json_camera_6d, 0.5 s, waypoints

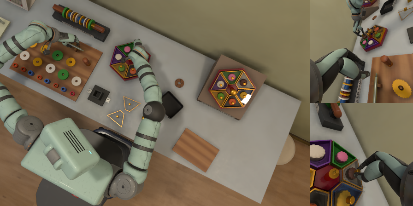R -89 -283 1273, 1 14 99, -3 -99 14, 3, tips 14 27 104, 14 48 105, 5 38 52. L -401 -287 1181, -2 16 99, -96 27 -7, 11, tips 13 -22 105, 13 -57 106, 6 -36 62. Base. Camera 1279, 2 -16 -99
{"right": {"position": [-0.089, -0.283, 1.273], "rotation": [-0.999, 0.033, 0.008, -0.031, -0.990, 0.140], "gripper": 0.003, "thumb": [0.014, 0.027, 0.104], "index": [0.014, 0.048, 0.105], "middle": [0.005, 0.038, 0.052]}, "left": {"position": [-0.401, -0.287, 1.181], "rotation": [0.280, 0.949, -0.148, -0.960, 0.273, -0.065], "gripper": 0.011, "thumb": [0.013, -0.022, 0.105], "index": [0.013, -0.057, 0.106], "middle": [0.006, -0.036, 0.062]}, "base": [0.000, 0.000, 0.000]}

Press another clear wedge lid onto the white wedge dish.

{"right": {"position": [-0.089, -0.282, 1.274], "rotation": [-0.999, 0.033, 0.011, -0.031, -0.989, 0.142], "gripper": 0.011, "thumb": [0.014, 0.022, 0.104], "index": [0.014, 0.057, 0.105], "middle": [0.005, 0.038, 0.054]}, "left": {"position": [-0.401, -0.286, 1.180], "rotation": [0.280, 0.949, -0.146, -0.960, 0.273, -0.065], "gripper": 0.012, "thumb": [0.013, -0.022, 0.105], "index": [0.013, -0.056, 0.106], "middle": [0.006, -0.036, 0.062]}, "base": [0.000, 0.000, 0.000]}
